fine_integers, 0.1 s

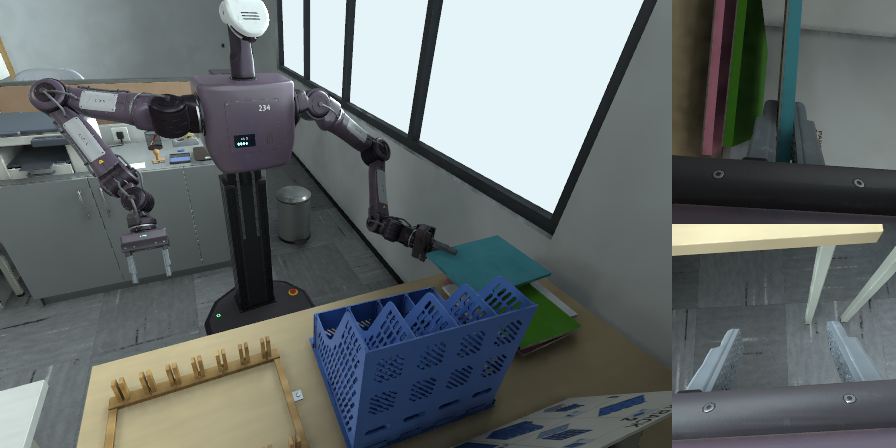R 325 -362 96, 64 -4 -77, -6 -100 0, 70. L 590 465 92, 90 44 -1, 1 1 100, 10. Base. Camera 1183 -281 728, -74 41 -53, 46 89 4
32540,-36172,9632,29300,-797,10649,6973,59035,46502,9203,9664,15497,15289,996,0,0,0

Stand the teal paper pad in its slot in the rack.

32513,-36189,9623,29299,-796,10641,6973,59039,46343,10801,9195,15560,14687,49,-3,2,0
